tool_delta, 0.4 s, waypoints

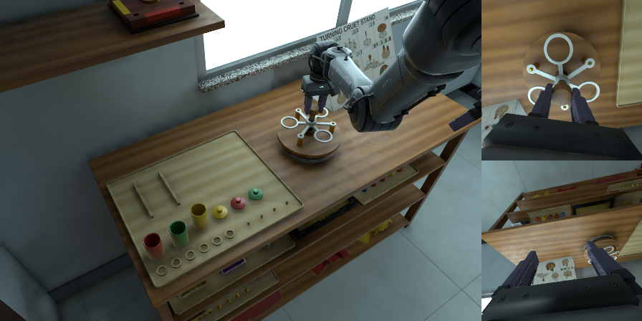R 631 651 767, -23 91 35, -84 0 -54, 94. L 246 765 953, 0 100 0, -98 0 -18, 36. Base. Camera 923, 0 73 68, 100 0 0

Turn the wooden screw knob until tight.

L500500500500500609495 B500500500
